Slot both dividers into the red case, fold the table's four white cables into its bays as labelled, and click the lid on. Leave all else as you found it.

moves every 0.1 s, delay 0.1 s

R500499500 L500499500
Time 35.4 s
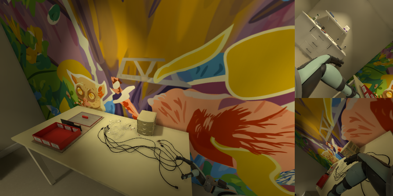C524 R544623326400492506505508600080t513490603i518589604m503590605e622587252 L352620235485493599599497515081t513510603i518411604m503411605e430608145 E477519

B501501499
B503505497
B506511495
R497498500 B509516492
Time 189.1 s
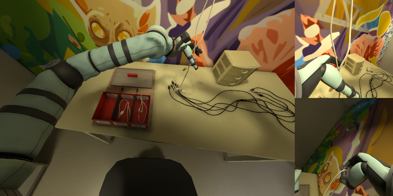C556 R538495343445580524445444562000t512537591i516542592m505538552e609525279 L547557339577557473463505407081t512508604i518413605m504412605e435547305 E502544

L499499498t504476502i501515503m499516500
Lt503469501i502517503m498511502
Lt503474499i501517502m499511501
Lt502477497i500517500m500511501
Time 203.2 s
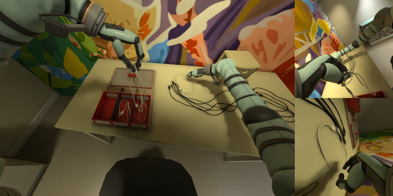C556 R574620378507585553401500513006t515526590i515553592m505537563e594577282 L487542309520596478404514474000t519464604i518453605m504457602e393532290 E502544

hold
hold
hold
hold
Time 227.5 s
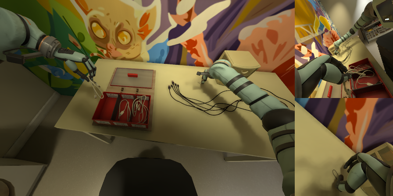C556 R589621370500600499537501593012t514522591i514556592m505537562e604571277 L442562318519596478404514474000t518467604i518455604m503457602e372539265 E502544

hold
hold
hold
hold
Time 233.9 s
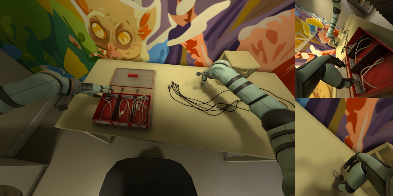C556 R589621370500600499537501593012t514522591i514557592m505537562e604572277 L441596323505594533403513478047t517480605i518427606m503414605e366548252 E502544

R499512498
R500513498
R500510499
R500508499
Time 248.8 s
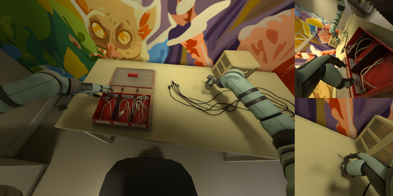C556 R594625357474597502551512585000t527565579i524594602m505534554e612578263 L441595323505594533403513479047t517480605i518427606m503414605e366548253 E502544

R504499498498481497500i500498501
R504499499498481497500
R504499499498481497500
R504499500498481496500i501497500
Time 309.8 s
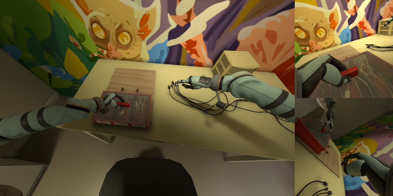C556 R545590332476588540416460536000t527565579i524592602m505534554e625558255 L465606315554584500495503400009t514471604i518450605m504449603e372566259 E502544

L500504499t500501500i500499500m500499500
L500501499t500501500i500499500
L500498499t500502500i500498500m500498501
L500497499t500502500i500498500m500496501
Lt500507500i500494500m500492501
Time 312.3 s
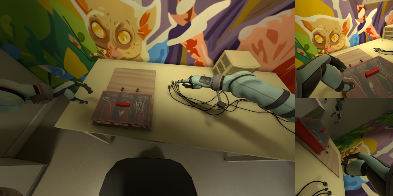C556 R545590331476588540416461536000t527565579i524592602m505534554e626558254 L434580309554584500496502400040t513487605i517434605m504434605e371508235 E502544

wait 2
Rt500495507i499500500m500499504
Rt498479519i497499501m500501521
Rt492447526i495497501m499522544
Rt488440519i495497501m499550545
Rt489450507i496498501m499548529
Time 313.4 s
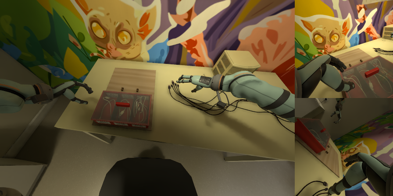C556 R545590331476588540416461536080t513493604i518589604m504584605e626558254 L434580309554584500496502400040t513487605i517434605m504434605e371508235 E502544

Rt500497499
hold
hold
hold
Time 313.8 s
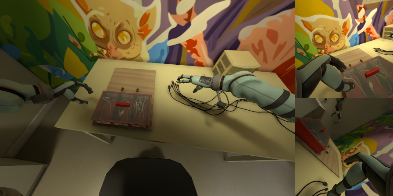C556 R545590331476588540416461536080t513489603i517588605m503589606e626558254 L434580309554584500496502400040t513487605i517434605m504434605e371508235 E502544

hold
hold
hold
hold
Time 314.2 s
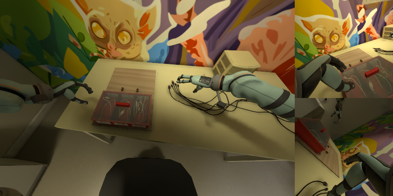C556 R545590331476588540416461536080t513489603i517588605m503589606e626558254 L434580309554584500496502400040t513487605i517434605m504434605e371508235 E502544

done
